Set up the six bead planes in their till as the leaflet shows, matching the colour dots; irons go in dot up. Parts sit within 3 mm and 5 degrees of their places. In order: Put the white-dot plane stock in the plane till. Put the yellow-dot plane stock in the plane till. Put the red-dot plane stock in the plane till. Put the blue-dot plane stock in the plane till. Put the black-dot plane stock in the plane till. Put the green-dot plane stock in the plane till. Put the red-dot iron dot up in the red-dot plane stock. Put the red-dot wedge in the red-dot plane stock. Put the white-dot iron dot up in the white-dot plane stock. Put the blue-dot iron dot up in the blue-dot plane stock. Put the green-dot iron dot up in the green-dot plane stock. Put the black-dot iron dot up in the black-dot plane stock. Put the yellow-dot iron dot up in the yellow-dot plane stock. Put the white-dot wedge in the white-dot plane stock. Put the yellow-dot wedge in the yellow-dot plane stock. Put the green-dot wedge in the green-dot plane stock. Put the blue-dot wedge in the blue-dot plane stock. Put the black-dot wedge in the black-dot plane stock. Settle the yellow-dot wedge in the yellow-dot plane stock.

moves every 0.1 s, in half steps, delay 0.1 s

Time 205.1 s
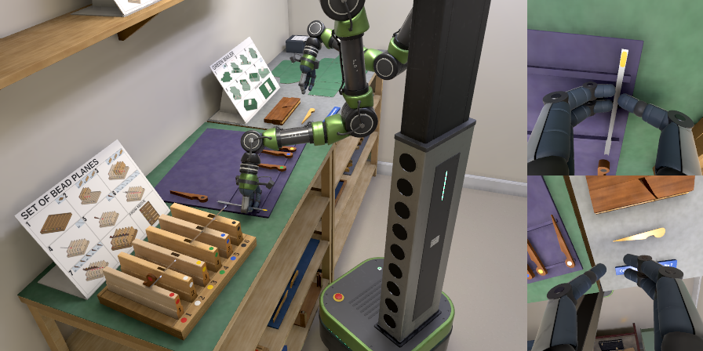C534 R532700711490599506549500587024t500479645i512520646m488520646e609661666 L473741561500600502467502406003t500512628i512492630m488491630e563668575

L504498502
L504486500
L503474499
L502460501m500506497
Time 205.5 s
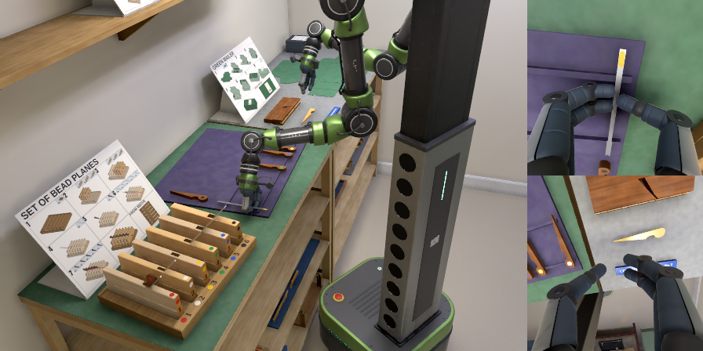C534 R532700711490599506549500587024t500479645i512520646m488520646e609662666 L473741562501600503467503406001t500510627i512492630m488492630e564668575

L502438505500502500500
L501416512
L498400525500492500500
L495398537501484498500
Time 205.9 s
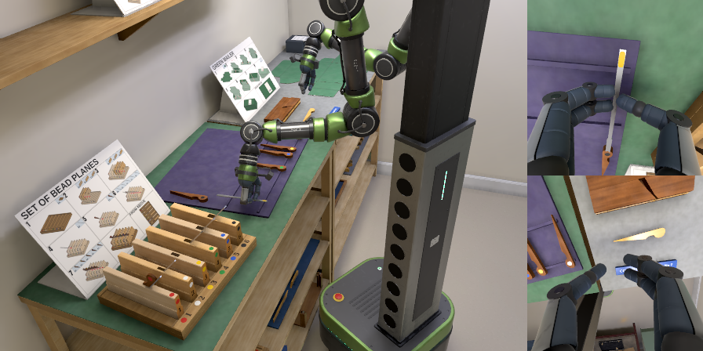C534 R532700711490599506549500587024t500479645i512520646m488520646e609662666 L473729563501600503466503406001t500510627i512492630m488492630e565667574

L494414543501498498500
L497434540501518498500
L500458530500530500500
L501474518500530500500
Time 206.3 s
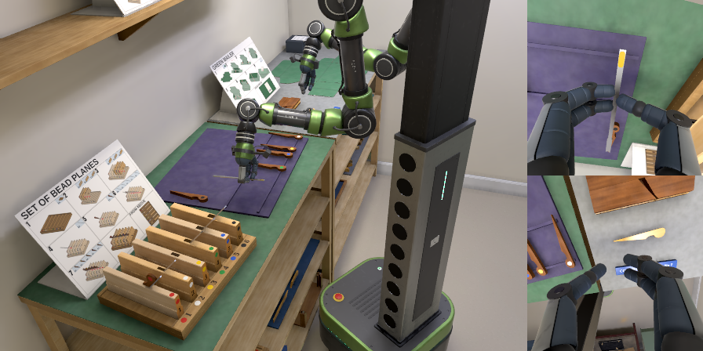C534 R532700711490599506549500587024t500479645i512520646m488520646e609662666 L472714570501600503464503407001t500510627i512492630m488492630e563668573

L503486508502520501500
hold
L502498501
hold
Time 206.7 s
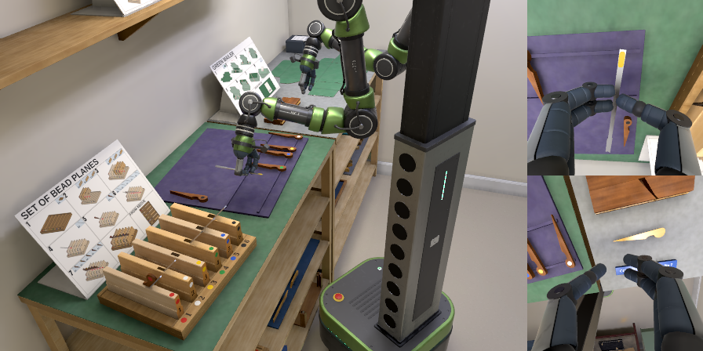C534 R532700711490599506549500587024t500479645i512520646m488520646e609662666 L472712572501600503454503411001t500510627i512492630m488492630e564667573

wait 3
L503500499
hold
hold
B498503500
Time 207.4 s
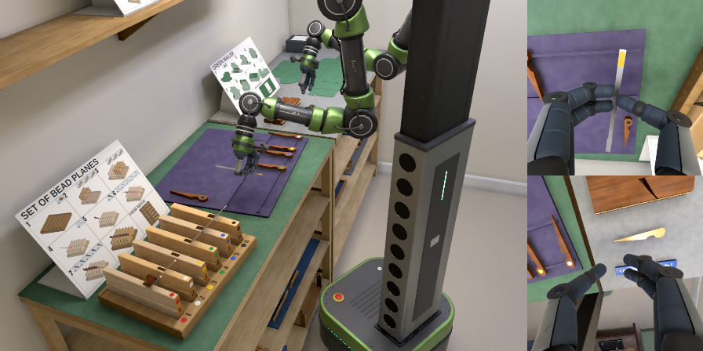C534 R532700711490599506549500587024t500479645i512520646m488520646e609662666 L472712572501600503454503411001t500510627i512492630m488492630e564667573

Lt500495498m500507496 B492513500
B484527500
B477539500
B473545500
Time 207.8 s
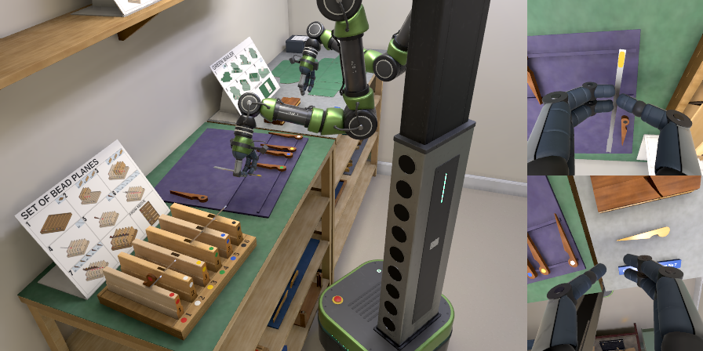C534 R530700705489599505549501587024t500479645i512520646m488520646e605662655 L470711566501600502454503411001t500510628i512492630m488492630e560667562

Lt500493497i500506497 B473546500
B477540500
B483529499
B491514499
